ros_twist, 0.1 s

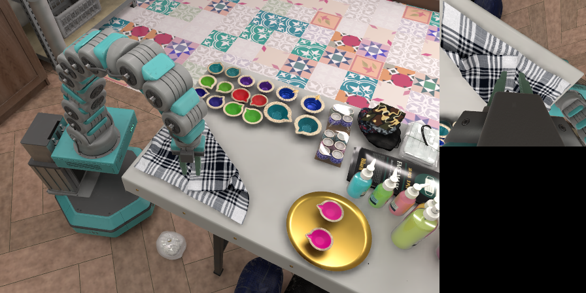R 497 -260 54, 0 0 -100, -100 -7 0, 26. Camera 642 -753 856, -8 59 -80, 99 14 0

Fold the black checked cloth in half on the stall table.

twist: {linear: {x: -0.009, y: -0.002, z: -0.070}, angular: {x: 0.00, y: 0.00, z: 0.00}}
gripper: {position: 0.026}
